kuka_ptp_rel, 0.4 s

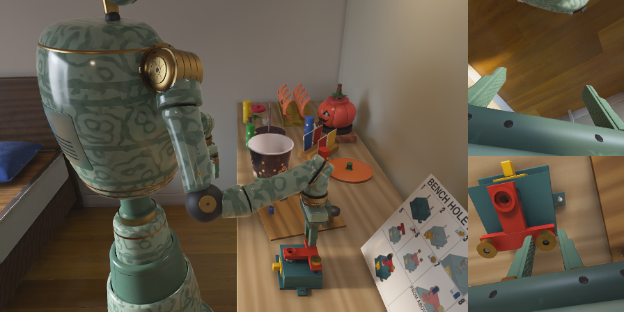R joints -16 25 36 102 74 -123 61, 225 -530 93, 0 -1 -100, 69 72 0, 34. L joints 13 -1 -38 86 45 -116 77, 346 40 31, 0 0 -100, 0 100 0, 110. Torso joints 446. Base. Camera -468 -922 773, 63 62 -48, 69 -72 -3

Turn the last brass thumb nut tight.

R: PTP_REL {A1 -3.87, A2 5.33, A3 -3.73, A4 -0.11, A5 2.48, A6 5.61, A7 -45.28}
L: PTP_REL {A1 0.03, A2 -0.01, A3 -0.02, A4 -0.08, A5 -0.02, A6 0.06, A7 -0.02}
